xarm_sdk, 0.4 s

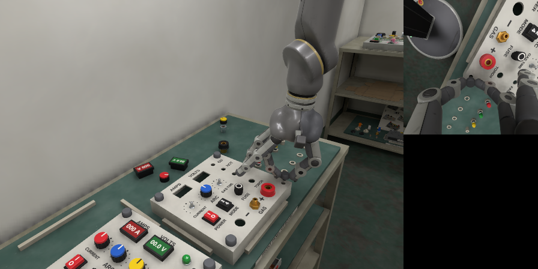R 402 -29 89, 6 3 -100, 89 44 7, 17, tips 0 -21 175, 30 108 170, 0 19 178, -30 95 175. Base. Camera 179 510 501, 60 -65 -48, -75 -66 -5
arm.set_servo_cartesian([402.3, -28.6, 89.1, 176.1, -0.1, 116.4])
arm.set_gripper_position(93)
arm.move_thumb(0.0, -21.3, 175.3)
arm.move_index(30.3, 107.8, 170.4)
arm.move_middle(0.0, 18.6, 177.7)
arm.move_ring(-30.3, 95.1, 175.5)
base.move(0.0, 0.0, 0.0)

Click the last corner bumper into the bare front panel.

arm.set_servo_cartesian([401.8, -24.3, 86.3, 176.1, 0.0, 116.2])
arm.set_gripper_position(9)
arm.move_thumb(0.0, -13.9, 172.8)
arm.move_index(30.3, 108.0, 170.5)
arm.move_middle(0.0, 7.0, 173.8)
arm.move_ring(-30.3, 94.7, 175.7)
